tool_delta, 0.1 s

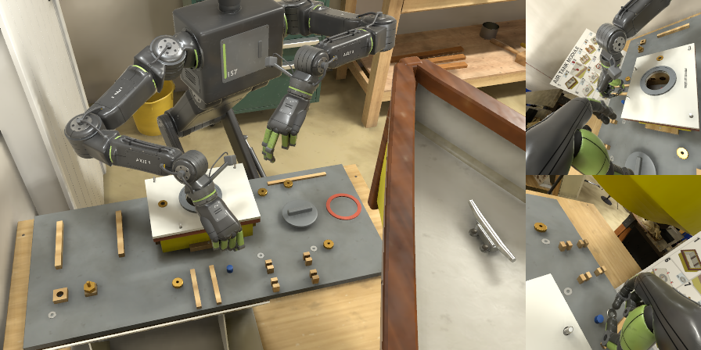R -75 995 771, 1 100 -1, 67 -1 -75, 5, tips 17 32 106, 18 60 108, 6 44 67, -10 42 59, -22 40 54. L 50 844 962, 1 100 -1, 56 0 83, 78, tips 15 0 125, 24 -93 126, 7 -93 125, -10 -40 66, -21 -39 60. Base. Camera 1095, 1 70 71, 100 -1 0

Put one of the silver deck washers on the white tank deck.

R485471458500500518497t500502499i500497499m500500500r500500500l500501499 L500500500500500500501t500500500i500500500m500500500r500500500l500500500 B500500500
